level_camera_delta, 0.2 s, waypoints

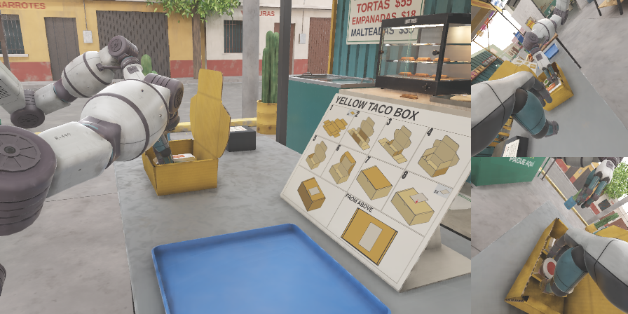R -192 322 995, 20 98 8, -36 0 93, 53, tips 21 21 153, 30 94 155, 5 95 154. L -321 210 1269, 24 97 -2, -45 13 89, 49, tips 21 -24 153, 29 -93 155, 6 -94 154. Base. Camera 374, 0 28 96, 100 0 0

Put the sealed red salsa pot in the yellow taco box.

R500500500500500500511t501494500i500506500m500505500 L500500500500500500501t500500500i500500500m500501500 B500500500
